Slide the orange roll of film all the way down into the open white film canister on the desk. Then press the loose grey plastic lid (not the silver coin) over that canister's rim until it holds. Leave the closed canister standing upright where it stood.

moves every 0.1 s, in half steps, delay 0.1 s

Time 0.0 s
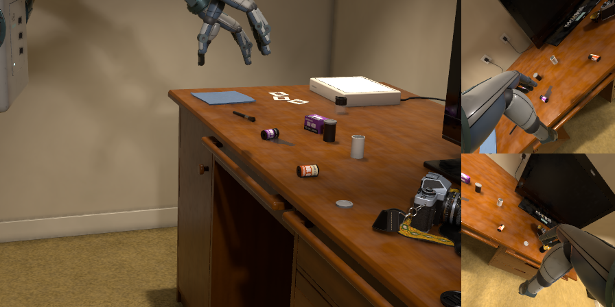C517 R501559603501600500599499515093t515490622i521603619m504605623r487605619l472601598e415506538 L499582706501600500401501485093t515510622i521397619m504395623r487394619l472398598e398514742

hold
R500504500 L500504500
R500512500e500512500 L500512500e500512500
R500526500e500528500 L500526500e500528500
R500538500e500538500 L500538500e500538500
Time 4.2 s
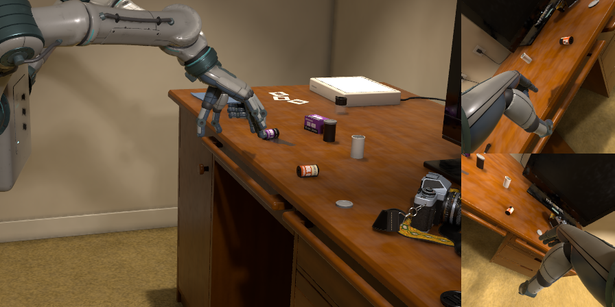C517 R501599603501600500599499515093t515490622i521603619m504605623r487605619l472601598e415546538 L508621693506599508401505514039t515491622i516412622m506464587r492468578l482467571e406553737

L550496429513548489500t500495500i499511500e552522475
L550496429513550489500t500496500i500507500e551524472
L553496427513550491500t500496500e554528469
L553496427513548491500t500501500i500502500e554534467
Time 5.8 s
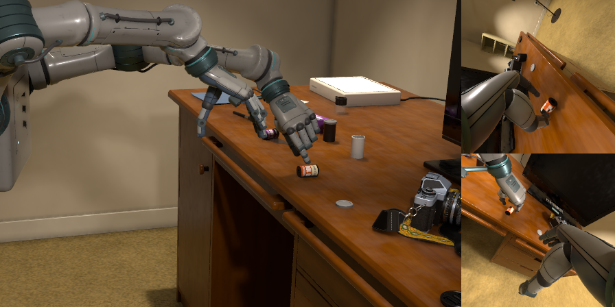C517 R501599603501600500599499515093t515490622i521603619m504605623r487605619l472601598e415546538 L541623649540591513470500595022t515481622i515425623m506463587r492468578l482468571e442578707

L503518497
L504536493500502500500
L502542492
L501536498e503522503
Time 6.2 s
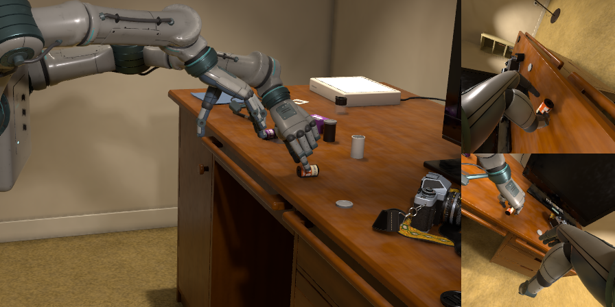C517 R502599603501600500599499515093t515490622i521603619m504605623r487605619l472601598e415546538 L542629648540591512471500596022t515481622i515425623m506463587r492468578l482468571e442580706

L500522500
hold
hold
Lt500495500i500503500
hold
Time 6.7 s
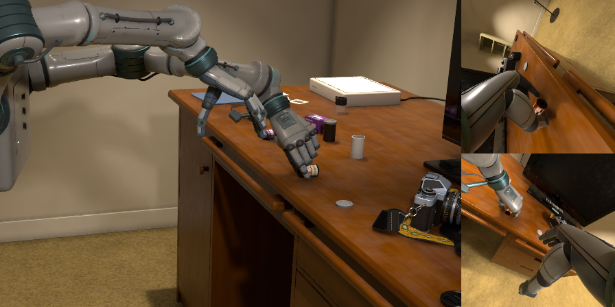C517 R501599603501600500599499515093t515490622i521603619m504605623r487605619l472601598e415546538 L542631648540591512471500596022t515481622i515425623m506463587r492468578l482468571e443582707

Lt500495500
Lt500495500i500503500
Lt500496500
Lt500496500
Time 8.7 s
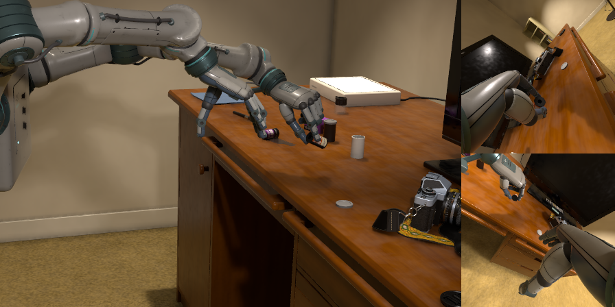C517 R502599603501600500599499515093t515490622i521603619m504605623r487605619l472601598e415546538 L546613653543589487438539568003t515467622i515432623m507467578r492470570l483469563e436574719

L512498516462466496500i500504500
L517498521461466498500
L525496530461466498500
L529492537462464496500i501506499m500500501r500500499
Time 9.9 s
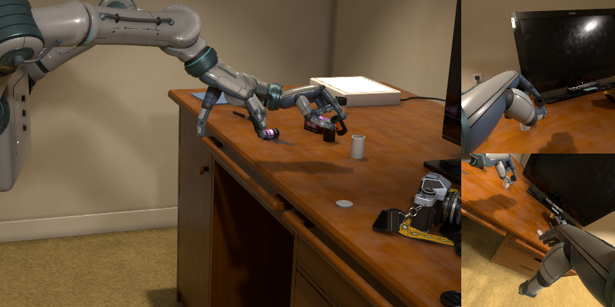C517 R501599603501600500599499515093t515490622i521603619m504605623r487605619l472601598e415546538 L563608673571559461429558460003t515467622i515431623m507467578r492470570l483469562e437558694

L527498530463466498500
L527498530461466498500
L529498531461464498500
L530496529461464498500
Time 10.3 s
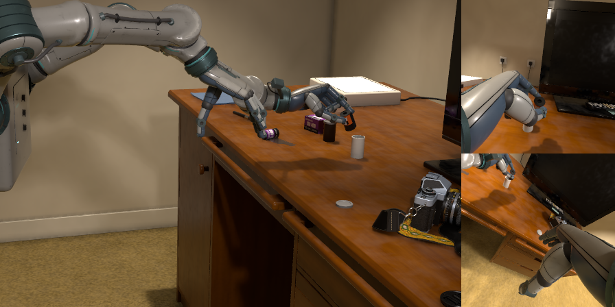C517 R501599603501600500599499515093t515490622i521603619m504605623r487605619l472601598e415546538 L570607681581547465444542428003t515467622i515431623m507467578r492470570l483469562e440563688

L526498526461466498500
L521500520463466498500
L515504514463468498500
L514518510471474498500
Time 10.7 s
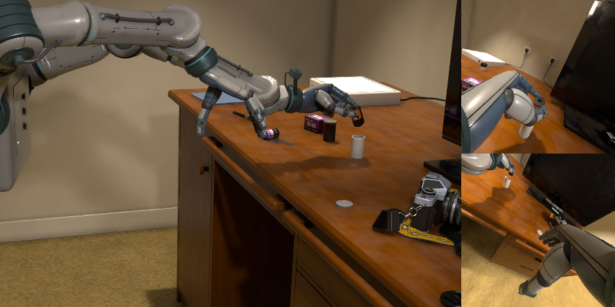C517 R501599603501600500599499515093t515490622i521603619m504605623r487605619l472601598e415546538 L575605687590536475466519408003t515467622i515431623m507467578r492470570l483469562e443571685

L513530512480482499500
L508524508490490499500
L503508505t501495499i501505500
hold
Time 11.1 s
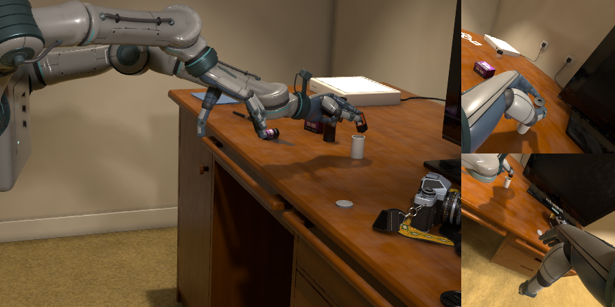C517 R502599603501600500599499515093t515490622i521603619m504605623r487605619l472601598e415546538 L578610689592533481477507403003t515467622i515431623m507467578r492470570l483469562e445578684

hold
L500500500502506507500
L502500501505514514500
L501498502508518517500
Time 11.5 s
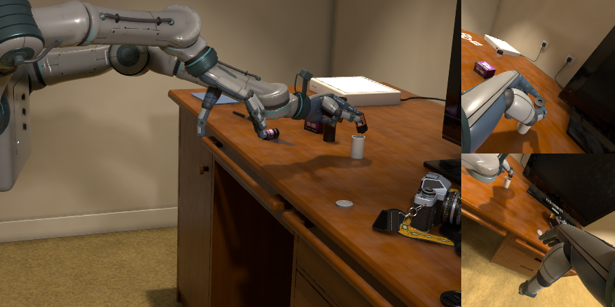C517 R502599603501600500599499515093t515490622i521603619m504605623r487605619l472601598e415546538 L577610689591536478474507404003t515467623i516432623m507467577r492470570l483469562e445577686

L499498502509522519500i500504499m500500501r499500500l501499501
L501498502509522521500
L501498502507522521500
L501498502506520516500
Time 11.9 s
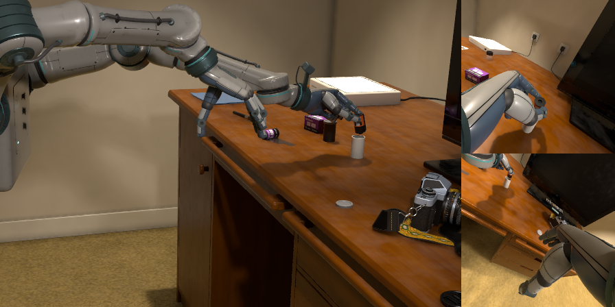C517 R501599603501600500599499515093t515490622i521603619m504605623r487605619l472601598e415546538 L577610689582549469461509409003t515467623i515432623m507467578r492470570l483469563e444575690

L501498502505516512500
L500500500504508507500
L500500500
hold
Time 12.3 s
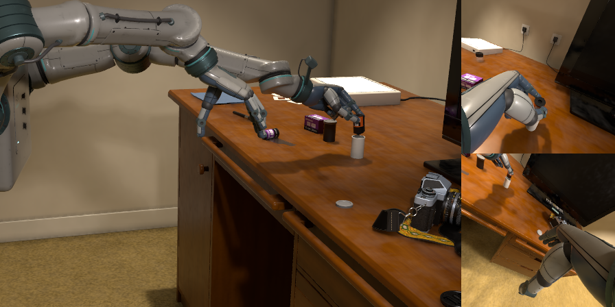C517 R501599603501600500599499515093t515490622i521603619m504605623r487605619l472601598e415546538 L577610689573557463450508414003t515467623i515432623m507467578r491470570l482469563e444576694

hold
L502508501
L502514501
L500512500
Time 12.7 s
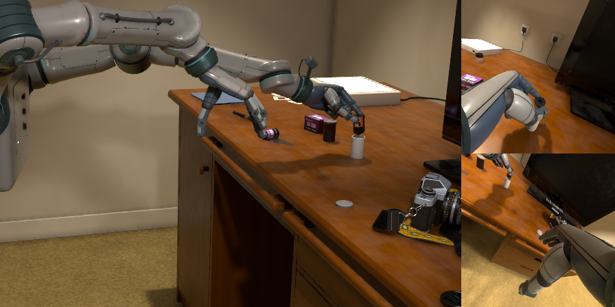C517 R501599603501600500599499515093t515490622i521603619m504605623r487605619l472601598e415546538 L577610689573558463450508414003t515467623i515432623m507467578r491470570l482469563e444577694

L500508500
L498504499
L498506499499500502500
L500506500499502504500
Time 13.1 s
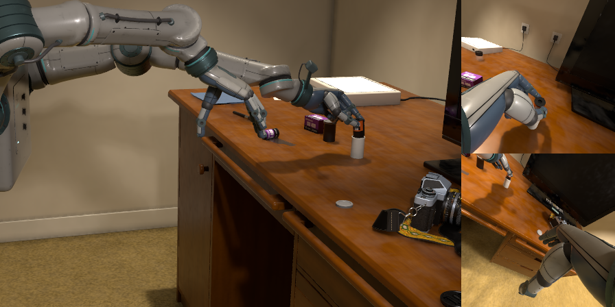C517 R501599603501600500599499515093t515490622i521603619m504605623r487605619l472601598e415546538 L577613689573558463450508414003t515467623i515432623m507467578r491470570l482469563e444578694

L504506501500504506500
L504508501500504508500
L504512501498504508500
L504514501498506506500
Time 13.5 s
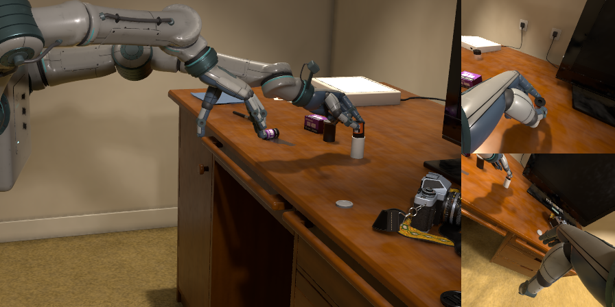C517 R501599603501600500599499515093t515490622i521603619m504605623r487605619l472601598e415546538 L578615689569561461447505415003t515467623i515432623m507467578r491470570l482469563e445582694

L503516503
L501514502502502501500
L500512500
L500508500499500502500
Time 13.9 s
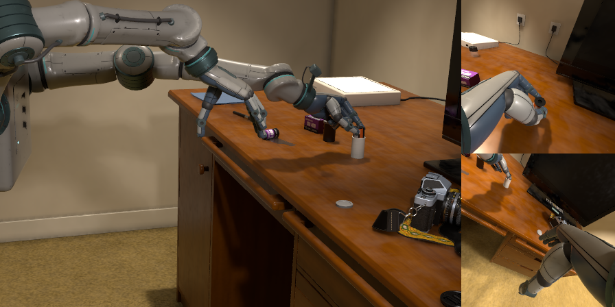C517 R502599603501600500599499515093t515490622i521603619m504605623r487605619l472601598e415546538 L578618689566563459445504417003t515467623i515432623m507467578r491470570l482469563e446586693

hold
hold
hold
Lt501496499i500503500r500500499l501500501
Lt500499500i500501500r500500499l500500501
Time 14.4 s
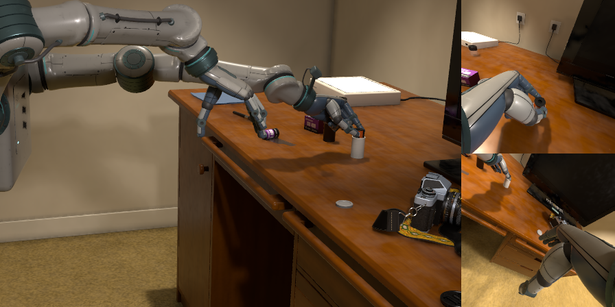C517 R501599603501600500599499515093t515490622i521603619m504605623r487605619l472601598e415546538 L578619689566563459445503416003t515467623i515432623m507467578r491470570l482469563e446587693

Lt500501500i500499500r499500500l500499500
Lt500503500i500497500r499500500l501500500
Lt500505500i500495500r500501500l501500500
Lt500515499i500487500m500499503r500499503l500500502
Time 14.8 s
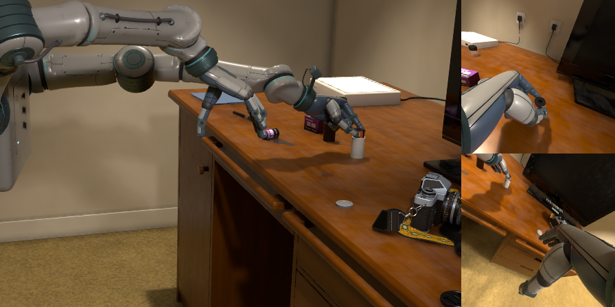C517 R501599603501600500599499515093t515490622i521603619m504605623r487605619l472601598e415546538 L578619689566563459445503416006t515470623i515430623m507467578r491470571l482469563e446587693

Lt500513499i500492500m500499505
Li500496500m500499505r500499503l500499504
L500502500499500498500m500499504r500499503
L499512502494498492500m500499503r500499503
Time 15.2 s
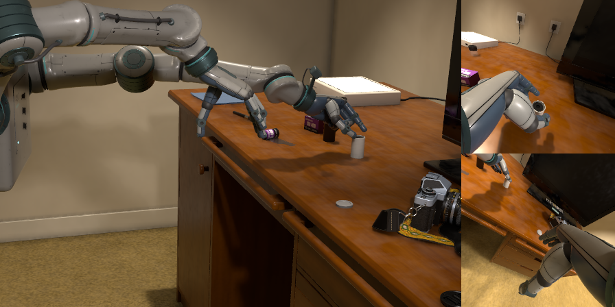C517 R501599603501600500599499515093t515490622i521603619m504605623r487605619l472601598e415546538 L578619689566563459445503416024t515482622i515421623m507466583r491469574l482469565e446587693

L500526506490496489500l500499502
L500530506489496489500m499499502r500500502l500499502
L499528504488498491500l500500504
L499516504491498494500
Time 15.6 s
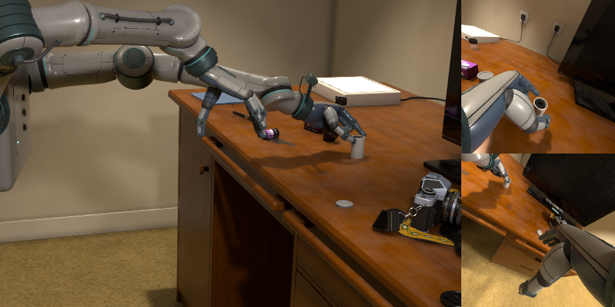C517 R502599603501600500599499515093t515490622i521603619m504605623r487605619l472601598e415546538 L578623690571555456447501415025t515483622i515422623m506465586r491469577l482467568e445586696

Lm500499501l500500501
Ll501500501
hold
hold
Ri499500500m500494501r500499500
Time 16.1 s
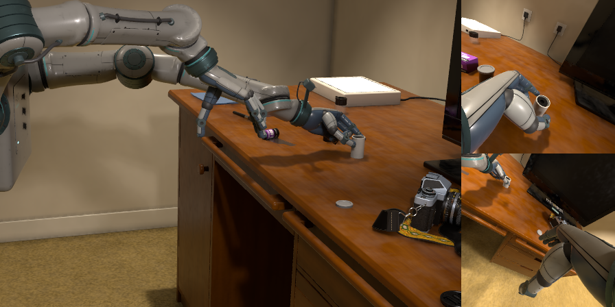C517 R501599603501600500599499515093t515490622i521603619m504605623r487605619l472601598e415546538 L578625690573552455448500415026t515483622i515422623m506464587r491469578l482468570e445586696

Ri497500500m500474499r500482503l500494503
Ri495500500m501447484r501452496l501474507
Rm502442468r502437475l507445495
Ri497500500m502459466r503447462l509441475
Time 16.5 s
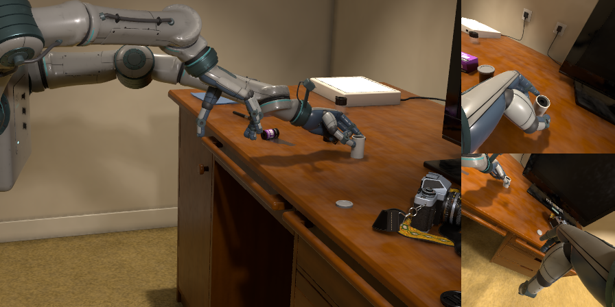C517 R501599603501600500599499515074t515490622i517603619m505555610r488560617l474575605e415546538 L578625690573552455448500415026t515483622i515422623m506464587r491469578l482468570e445586696

Rr503471463l508458467
Rr501491482l504484477
Rm500498497r501497494l503496489
R504500501t500506500i500495502r500499495l502499495 Lt500496500i499502500
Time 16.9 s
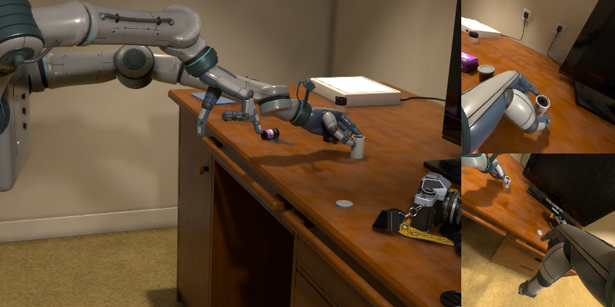C517 R501599603501600500599499515065t515490622i516603619m506537588r491532582l481534575e415546538 L578625690573552455448500415026t515483622i515422623m506464587r491469578l482468570e445586696

R520506501500502500500t500512500i500489503m500499499
R543514501500506500500t500512500i500489503 Li500501500
R572522501501510498500t500510498i499490499 Lt500497500i500499500
R591528502501512498500t500510491i499489490 Lt500497500i500508500
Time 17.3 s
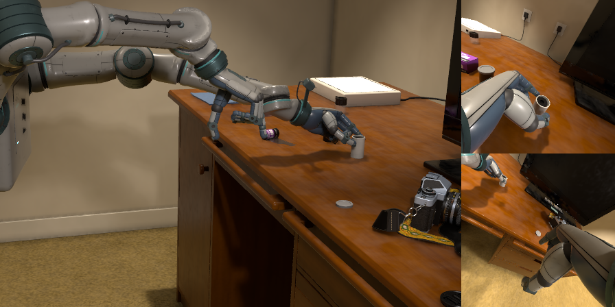C517 R511602603501600500599499510046t515503622i515591622m506536587r491531579l482533570e421546543 L578624690573552455448500415021t515480622i515423623m506463587r491469578l482468570e445586696

R600530504501512496500t500511487i501487484 Lt500497500i500506500
R602530505501512496500t501511487 Lt500497500i500502500
R603530503501514496500t500505493i501497493 Lt500496500i501509499
R603532503499514496500t500501498i500501500
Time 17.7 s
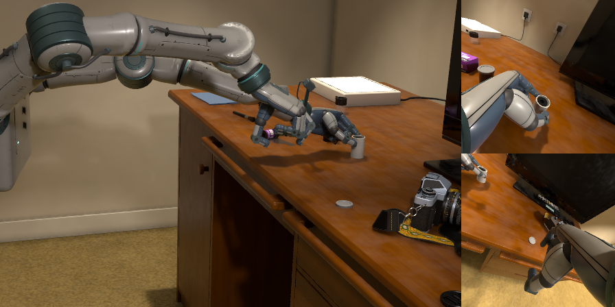C517 R530607604502600500600498502028t516515609i516579607m506536587r491531579l482533570e431549552 L578625690573552455448500415016t515477622i515428623m506463587r491469578l482468570e445586696

R605532503499516496500t500503499i500497499m500499498r500499498l501500499 Lt500496500
R602534505502516494500t500501499i499500500m500500499r500500499l500500501 Lt500497499i500501500
R586552503502514494500t500503499i500497499m500500499r500500498l500499500 Lt501492498i501505500m500501497r500501496l501500498
R566570501499510496500t500504499i500497499m500498496r501499496l501499497 Lt501492498i501506499m500502496l502501496
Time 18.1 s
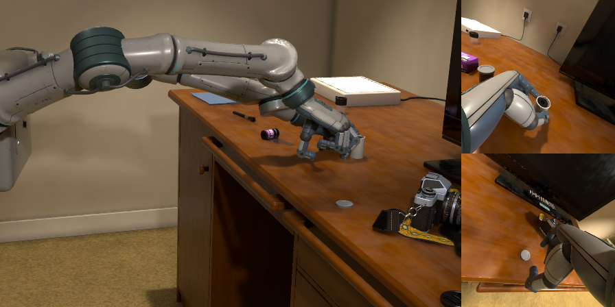C517 R552615604503600500600496491025t516517607i516578606m506536586r491531578l482532570e445560567 L578625691573552455448500415012t515475622i515433623m506463587r491469578l482468570e445586696

R537568502499506496500 Lt501492498i501509499m500502496r500501496
R512554501t500503499m500498496r500499496l502500496 Lt500492498m500502496r500501496l502501496
R502528499501502498500t500498500i500502500m500502504r499501503l500501502 Lt500491498m501502496r500501496l501501496
Ri500503500r499501503 Lt500492498m501501496r500501496l501501496
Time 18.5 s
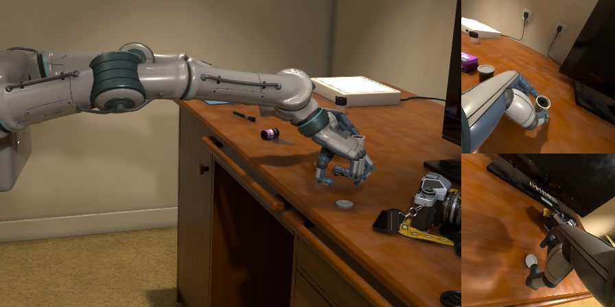C517 R558628604505600499599495487019t516521606i517575606m506534582r492530574l483531566e451571575 L578625690573552455448500415010t515475622i516434623m506466582r492470574l483469565e445586696

Rl500501502 L500500500m500501496r500501496l501500497
Rl500501502 Lm500501496r500501496
Rl500500502 Lm500501496r500501496l501499498
R500500500
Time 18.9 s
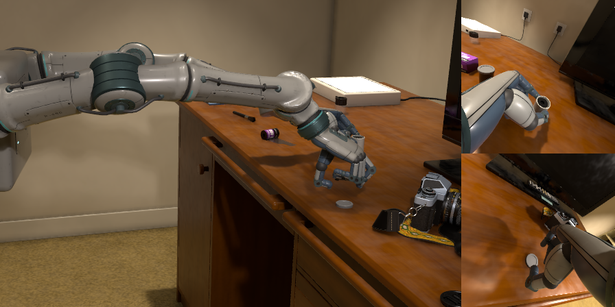C517 R558628604505600499599495487024t516518606i516578606m506536587r491531578l482532569e451572575 L578625690573552455448500415010t515475622i516434623m507467577r492471570l484470561e445586696

L498492499m500500497r500500496l500499499
R501502496 L497478497
R500502494 L489474487500502500500
R500504494 L476482475500504500500e488438497
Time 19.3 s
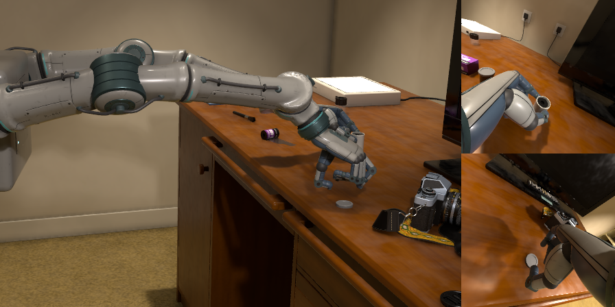C517 R558629603505600499599495487024t516518606i516578606m506536587r491531578l482532570e451572575 L577621689573552455447500415010t515475622i516434623m507467574r492471567l483469559e445581696

R502504494 L459494462500506500500e482420489
R502506494 L443500449501506502500e475418493
R501506496 L434502439499508502500
R500508500 L429500433498510499500
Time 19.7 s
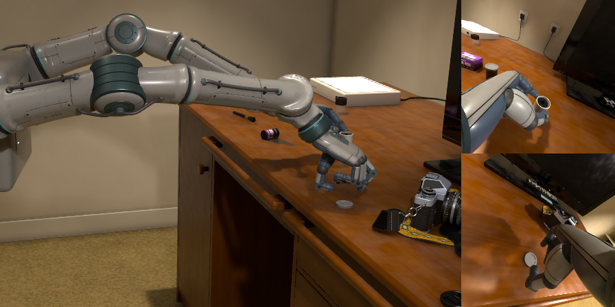C517 R559630602505600499599495487024t516518606i516578606m506536587r491531578l482532570e451573574 L566620679570553452443501418010t515475622i516434623m507467574r492471567l483469559e440565696

R500508500 L426500428498510499500
R500508500 L427500426499510502500
R500508500 L429500427499510502500
R500510500 L432498430500510500500
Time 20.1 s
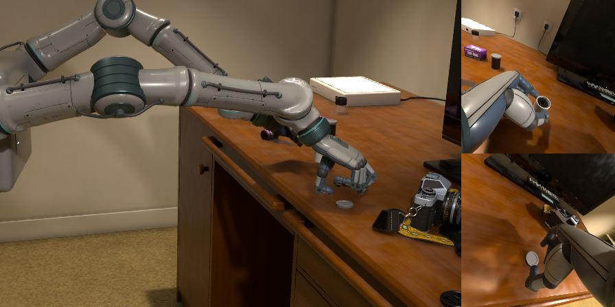C517 R559631602505600499599495487024t516518606i516578606m506536587r491531578l482532570e451574574 L550621663567553447438500422010t515475622i516434623m507467574r492471567l483469559e434554698

R500510500 L441502441500508500500
R500510500 L458510456500506500500
R500510500 L476518473498504501500
R500510500 L491518487
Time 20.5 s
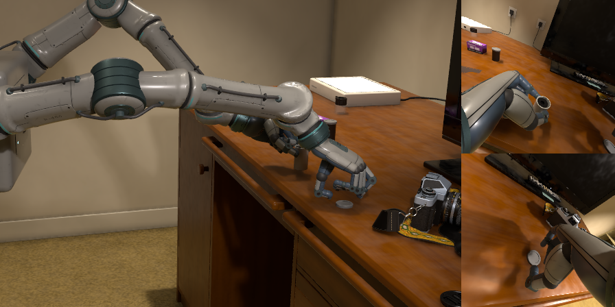C517 R559633602505600499599495487024t516518606i516578606m506536587r491531578l482532570e451574574 L540622654564552444434501425010t515475622i516434623m507467574r492471567l483469559e432551697

R500508500 L499514498500502500500
R500508500 L500510500
R500508500 L500508500
L500506500
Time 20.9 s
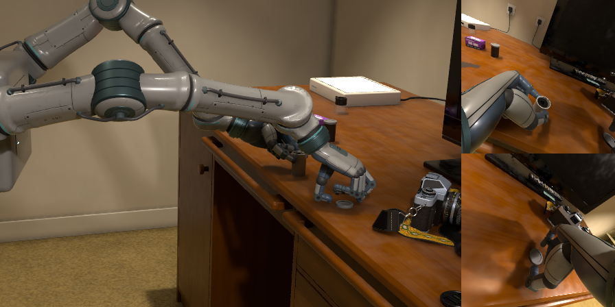C517 R559635602505600499599495487024t516518606i516578606m506536587r491531578l482532570e452575574 L540625653564552443434500425010t515475622i516434623m507467574r492471567l483469559e433552697

hold
hold
R500504500 Lt500495499i500504499
R498506499 Lt500499500i500501500r500500499l501500500
Lt500502500i500498500r500500501l500500501
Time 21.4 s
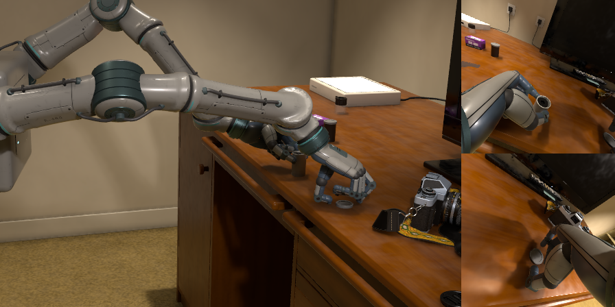C517 R559636602505600499599495487024t516518606i516578606m506536587r491531578l482532570e452575574 L540625653564552443434500425010t516475622i516434623m507467574r492471567l483469559e433552697

Lt500504500i500496500r499500500l500500501
Lt500509500i500488500m500500503r500500502l500500502
Lt499509500m500498508r500499504l499499504
Lt499504500m500498506r500499506l500499508
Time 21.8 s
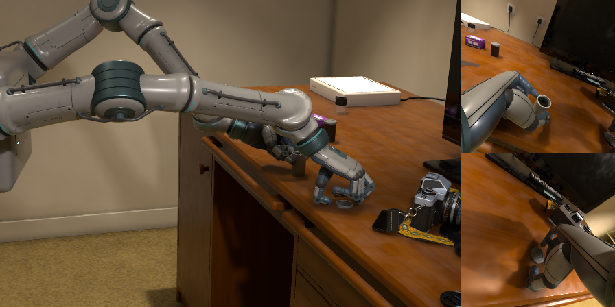C517 R558636602505600499599495487024t516518606i516578606m506536587r491531578l482532570e452575574 L540625653564552443433500425020t516482622i516427623m507467575r492471569l483469560e433552697

Lt499500500m500498506r500498506l500499505
Lr500499503l500499504
Lm500499503r500499503l500499502
Lm499499503r500499503l500500505
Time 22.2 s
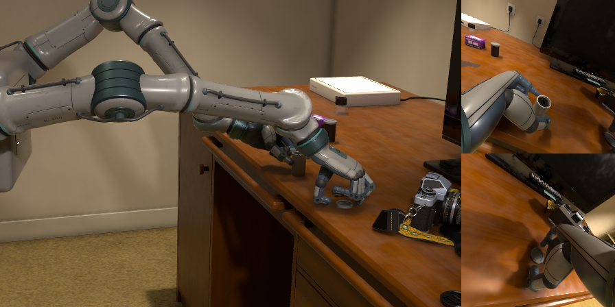C517 R558636602505600499599495487025t516518606i516578606m506536587r491531578l482532570e452575574 L540625653564552443433500425025t515483622i516422623m507465583r492469577l482468568e433552697

Lm499499504l500500502
Ll500500502
Ll500500502
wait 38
R500504500
R500506500
R500506500
hold
Rt501500500
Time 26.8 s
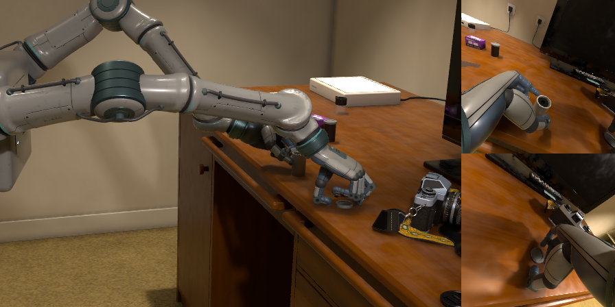C517 R558636602505600499599495487024t516518606i516578606m506536587r491531578l482532570e452575574 L540625653564552443433500425026t515483622i516421623m506464586r492468578l482468571e433552697

hold
hold
hold
R502506501
Rt501499500
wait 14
Rt501504498i500495499
hold
Rt501504498i501495500
Rt501505499i501495500
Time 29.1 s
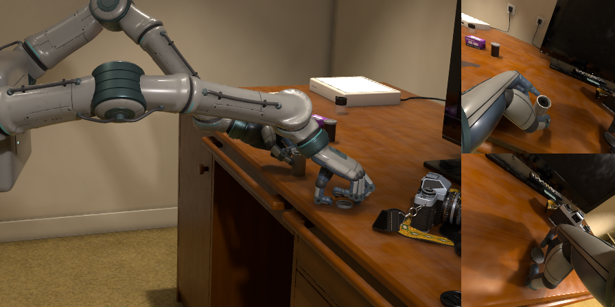C517 R559637602505600499599495487019t517522605i517574605m506536587r491531578l482532570e452576574 L540625653564552443433500425026t515483622i516421623m506464586r492468578l482468571e433552697

Rt500505499i500495500
Rt500505500i500495500
Ri500495500
Rt500499500i500498499
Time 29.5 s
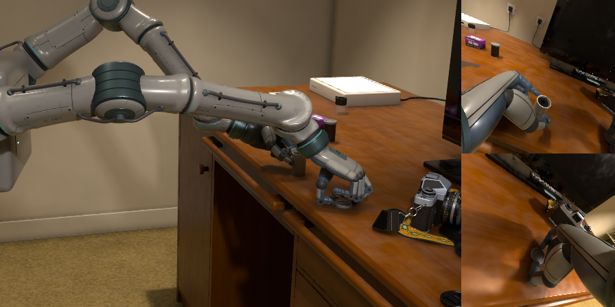C517 R558637602505600499599495487013t517525604i517570605m506536587r491531578l482532570e452576574 L540625653564552443433500425026t515483622i516421623m506464586r492468578l482468571e433552697

Rt500502499i500496498m500499497r500499496l501500498
Rm500498496l501499496
R500498500t501504499i501496499m500498496r501499496l502499496 L494498507
R500486500m500498496r501499496l501499496 L480490520
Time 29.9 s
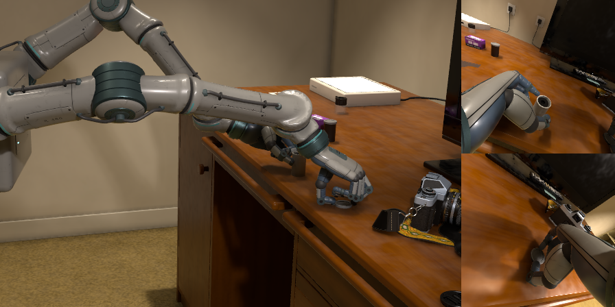C517 R559637602505600499599495487011t517526604i518568604m506535583r491530575l482531566e452575574 L539625653564552443433500425026t515483622i516421623m506464586r492468578l482468571e433552698

R500472500i501496499m500498496r500499496l501500497 L462484535
R500460500501498498500t500504499i501495499m500499496r500499496l501500497 L443478549
R495452509501492498500t500505499i501494498m500499496r500499496l501500497 L435474555
R488448530500486500500t500506498i501493497m501499496r500499496l501500497 L437474556
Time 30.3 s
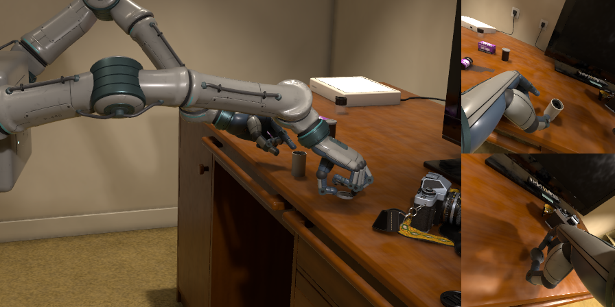C517 R558630602506600499599494488009t518527604i518567605m506533579r492529572l483531563e451573573 L530621662564552444434500425026t515483622i516421623m506464586r492468578l482468571e427547705

R480450553500482500500m501499496r500499496l501500497 L443476551
R469468577501482498500m500499496r500499496l500500497 L457482538
R464480588501482498500m500499496r500500496e491470516 L473490524
R463488591501480498500 L489496511
